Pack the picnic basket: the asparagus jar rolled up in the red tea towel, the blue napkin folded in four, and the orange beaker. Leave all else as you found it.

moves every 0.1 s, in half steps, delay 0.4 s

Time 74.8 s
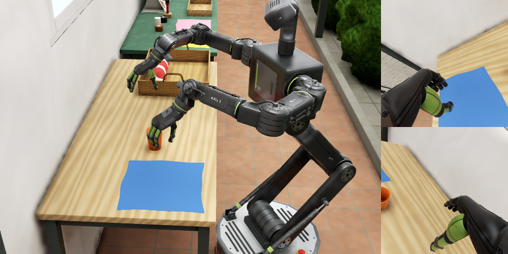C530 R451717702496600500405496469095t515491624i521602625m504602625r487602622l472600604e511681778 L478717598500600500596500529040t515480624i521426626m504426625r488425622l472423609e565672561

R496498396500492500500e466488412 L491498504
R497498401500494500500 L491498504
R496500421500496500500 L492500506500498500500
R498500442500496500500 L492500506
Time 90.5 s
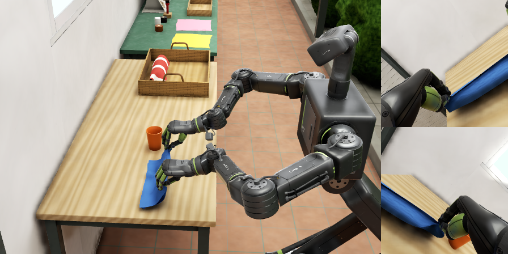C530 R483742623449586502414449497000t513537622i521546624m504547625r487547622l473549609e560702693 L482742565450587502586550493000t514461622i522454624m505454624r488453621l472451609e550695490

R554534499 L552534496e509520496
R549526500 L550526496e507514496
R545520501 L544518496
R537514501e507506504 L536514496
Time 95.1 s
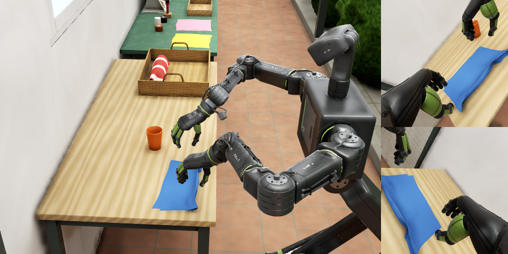C530 R498735621489599501408491463045t515517624i521577625m504577625r487577621l473579609e562687699 L505735564491600501590509458046t515484624i521423625m504423625r488423622l472421609e557680481

R484502498498464500500 L498500500500536500500
R484502498500464502500 L498502500501536502500
R484500498500462502500 L496502499503536503500
R484500498498464501500 L496500499503536503500
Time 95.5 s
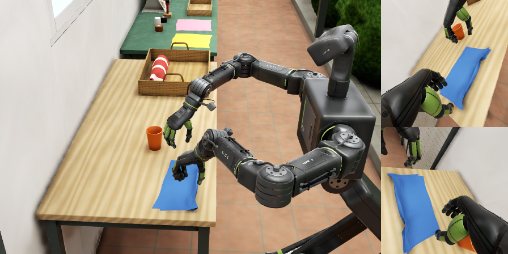C530 R493733621503600503418504444045t515517624i521577625m504577625r487577621l473579609e558684695 L504733564503600498579496438046t515484624i521423625m504423625r488423622l472421609e556676482

R484502500498464501500 L498502500502536500500
R484502500498464501500 L498500501502536500500
R484502500498462501500 L498502501501536502500
R485502501500464502500 L496500499501536502500
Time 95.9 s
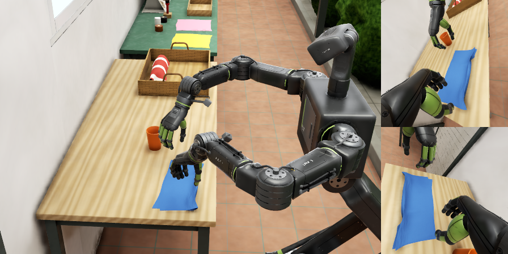C530 R489733621502600503436504423045t515517624i521577625m504577625r487577621l473579609e556686692 L503734564503600499559497420046t515484624i521423625m504423625r488423622l472421609e556678482

R484500500500464502500 L496500499501536502500
R484500500500464502500 L498502500501536502500
R484502498498464501500 L498502500501536502500
R486502499498468501500 L498500500501532502500
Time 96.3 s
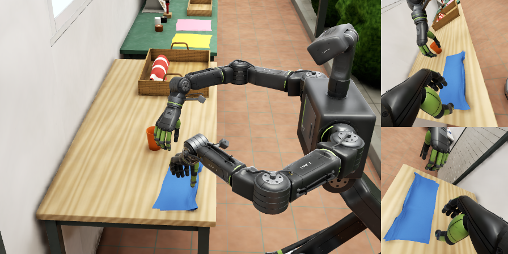C530 R484734620501600501459502409045t515517624i521577625m504577625r487577621l473579609e552690687 L502734564502600500536499407046t515484624i521423625m504423625r488423622l472421609e555682483

R490500500500476502500 L498498500502524500500
R496498501500484502500 L500498500502514500500
L502498500500506500500
L502498500
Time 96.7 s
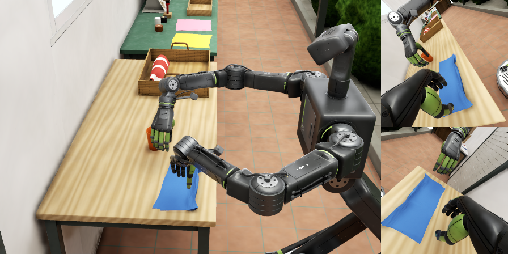C530 R480735620500600501485501401045t515517624i521577625m504577625r487577621l473579609e548691678 L501735564501600501509501400046t515484624i521423625m504423625r488423622l472421609e552686487

hold
hold
hold
hold
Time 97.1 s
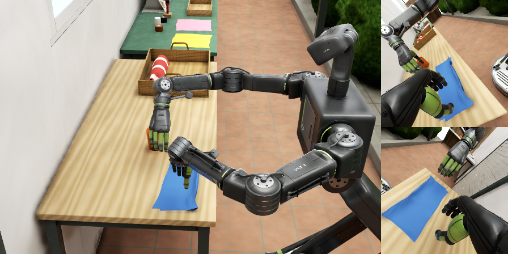C530 R479735620499600500498500400045t515517624i521577625m504577625r487577621l473579609e545691673 L500735564501600502497502400046t515484624i521423625m504423625r488423622l472421609e551687489

hold
R504496501
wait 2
L502498500
R503500497 L503500505
R506512483500502500500 L506510518500502502500
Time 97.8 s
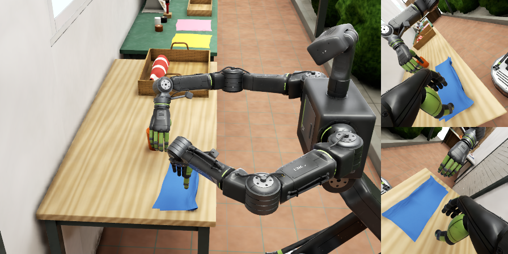C530 R479735620499600500497500400045t515517624i521577625m504577625r487577621l473579609e545691673 L500735564501600502497502400046t515484624i521423625m504423625r488423622l472421609e551687489

R510526465500504500500 L512522536500504500500
R512536451500506500500 L515536555500506500500
R514542442500508500500 L518544570500508500500
R515548436500510500500 L521548577500508500500
R515550436500508500500 L521548575500508500500
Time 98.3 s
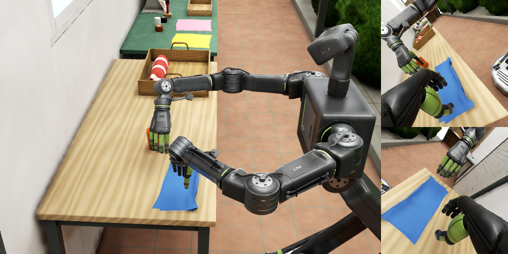C530 R479737618499600500496500400045t515517624i521577625m504577625r487577621l473579609e545692673 L501737567500600501496501400046t515484624i521423625m504423625r488423622l472421609e550688490

R514548444500508500500 L520548569500508502500
R511542453500506502500 L517548560500506502500
R507538471500504502500 L511540538502504500500
R506534483 L506534516e494514517
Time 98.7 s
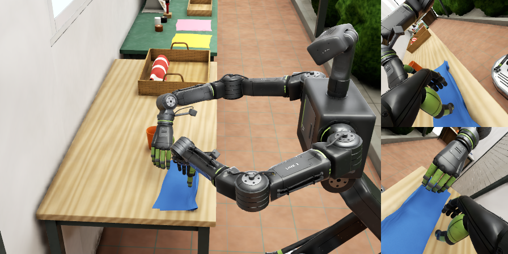C530 R482747605500600500490500400045t515517624i521577625m504577625r487577621l473579609e545697670 L504747582501600501490501400046t515484624i521423625m504423625r488423622l472421609e546693498

R503528495e498512493 L503528505e498512508
R504522499e499506496 L502522500
R501512502 L500510500r500503500l500504500
Lt500494500i499502500m500501500r500505500l500505500
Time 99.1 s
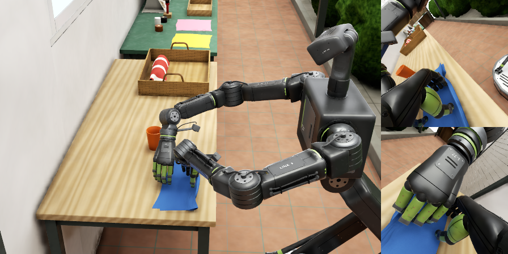C530 R484757596499600500486500401045t515517624i521577625m504577625r487577621l473579609e545704665 L507758593501600501486502401046t515484624i521423625m504423625r488423622l472421609e543699508

L500506498t500489499i499505500m500502500
Lt500487499i500506500m500503500
Lt501491499m500503500r500502500l500502500
Rt499503500i500498500m499498501r500498500l500498500 Li500503500m500504500r500504500l500504500
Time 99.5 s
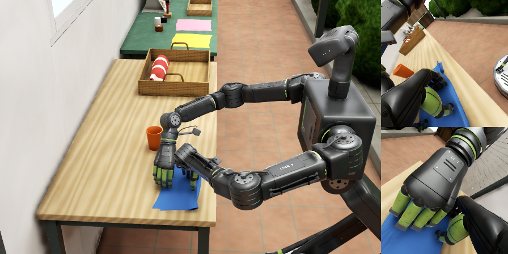C530 R484759596499600500486499401045t515516624i521577625m504577625r487577621l473579609e545704665 L507760593500600502486502401046t515484624i521424625m504423625r488425622l472423609e543701509

Rt500505500i500495500m500496500r500495500l500495500 L502506499t501486497i500508498m500507499r500505500l500505500
R501514502m500495500 L502510499t503474491i499515496m500510497
Rt500505500i500495500m500495500r500495500l500495500 Lt504470488i499518495m500511497r500503500l501504500
Rt499505500i500495500m500496500r500495500l500495500 Li500514496m500509498r499504500l501504500
